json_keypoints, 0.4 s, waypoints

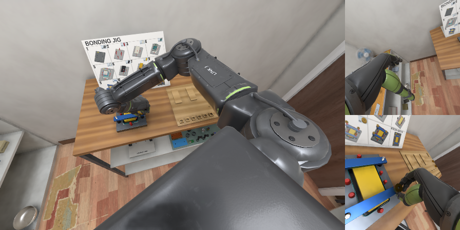R 451 -128 71, -1 -2 -100, 25 -97 1, 12, tips 17 34 123, 22 67 125, 6 55 122, -10 43 56, -22 41 51. L 402 371 476, 0 0 -100, -100 0 0, 96, tips 15 12 123, 21 -106 124, 4 -106 125, -13 -107 122, -28 -104 102. Base. Head -37 56. Camera 78 -40 580, 45 -33 -83, -60 -80 0
{"right": {"points": [451.7, -125.9, 191.3, 446.7, -112.4, 71.1, 454.7, -143.6, 71.5], "thumb": [17.0, 33.5, 123.0], "index": [21.8, 66.8, 125.4], "middle": [5.7, 54.7, 122.1], "ring": [-10.0, 42.9, 55.9], "little": [-21.8, 41.4, 51.2]}, "left": {"points": [402.1, 371.3, 596.3, 343.8, 371.1, 476.5, 459.8, 371.2, 476.1], "thumb": [15.1, 12.0, 123.1], "index": [21.1, -105.7, 124.2], "middle": [4.0, -106.2, 125.3], "ring": [-12.5, -106.9, 121.5], "little": [-28.1, -104.4, 102.2]}, "base": [0.0, 0.0, 0.000], "head": [-0.638, 0.981]}

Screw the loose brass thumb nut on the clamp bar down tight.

{"right": {"points": [453.2, -125.9, 191.4, 449.7, -118.2, 71.3, 454.7, -137.6, 71.6], "thumb": [23.9, 53.2, 115.2], "index": [21.2, 50.3, 119.5], "middle": [5.7, 50.7, 119.1], "ring": [-10.2, 43.2, 55.7], "little": [-21.4, 41.4, 51.2]}, "left": {"points": [402.6, 371.1, 596.5, 344.3, 371.1, 476.7, 460.3, 371.1, 476.4]}, "base": [0.1, 0.1, 0.000]}
